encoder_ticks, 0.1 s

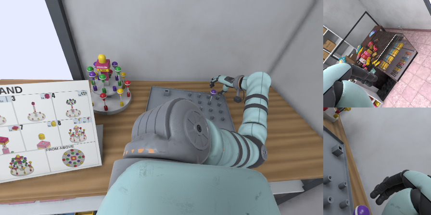R joints -45 20 100 74 113 -82 -44, -204 -725 114, 12 -38 -92, 70 -62 34, 34, tips 12 16 104, 20 63 105, 5 62 106. L joints 106 93 -55 112 135 -113 84, 414 292 456, 1 0 -100, -100 0 -1, 81, tips 13 10 103, 18 -89 104, 3 -90 105. Torso joints 280. Base. Head -85 44. Camera 42 -82 563, 1 -72 -69, -99 -9 9
1538,2277,3191,2896,3338,1110,1543,34,12,16,104,20,63,105,5,62,106,3257,3108,1420,3323,3582,757,3006,81,13,10,103,18,-89,104,3,-90,105,280,0,0,2048,1083,2544

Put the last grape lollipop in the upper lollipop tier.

1547,2280,3189,2880,3334,1115,1527,34,13,16,104,20,63,105,5,63,106,3258,3108,1420,3323,3582,757,3006,81,13,10,103,18,-89,104,3,-90,105,280,0,0,2048,1083,2544
